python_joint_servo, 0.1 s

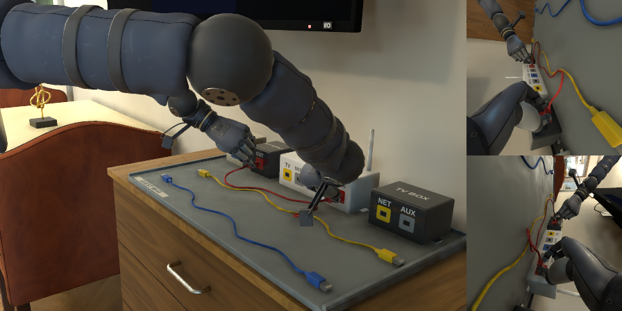R joints 89 55 -125 73 15 30 9, 660 -321 902, 76 8 -64, -4 100 8, 0, tips 17 40 124, 17 64 125, 6 45 63, -10 43 56, -22 42 51. L joints 89 14 -123 73 58 -2 -11, 670 -49 900, 68 -11 -72, 10 99 -6, 1, tips 14 -35 124, 16 -58 125, 7 -45 63, -10 -43 56, -22 -41 51. Torso joints 717. Base. Camera -27 -876 1247, 59 75 -29, 79 -61 0
right.servo_j([1.556, 0.961, -2.190, 1.272, 0.257, 0.522, 0.162])
right.gripper.move(0.000)
right.move_thumb(0.017, 0.040, 0.124)
right.move_index(0.017, 0.064, 0.125)
right.move_middle(0.006, 0.045, 0.063)
right.move_ring(-0.010, 0.043, 0.056)
right.move_little(-0.022, 0.042, 0.051)
left.servo_j([1.561, 0.236, -2.142, 1.268, 1.006, -0.040, -0.198])
left.gripper.move(0.001)
left.move_thumb(0.014, -0.035, 0.124)
left.move_index(0.016, -0.058, 0.125)
left.move_middle(0.007, -0.045, 0.063)
left.move_ring(-0.010, -0.043, 0.056)
left.move_little(-0.022, -0.041, 0.051)
torso.move(0.717)
base.move(0.000, 0.000, 0.000)

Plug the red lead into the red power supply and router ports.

right.servo_j([1.546, 0.953, -2.183, 1.253, 0.259, 0.528, 0.154])
right.move_thumb(0.020, 0.069, 0.109)
right.move_index(0.021, 0.036, 0.113)
right.move_ring(-0.010, 0.044, 0.055)
right.move_little(-0.021, 0.041, 0.051)
left.servo_j([1.596, 0.195, -2.240, 1.220, 1.051, 0.061, -0.163])
left.gripper.move(0.000)
left.move_thumb(0.020, -0.067, 0.109)
left.move_index(0.022, -0.028, 0.110)
left.move_ring(-0.010, -0.043, 0.055)
left.move_little(-0.021, -0.041, 0.051)
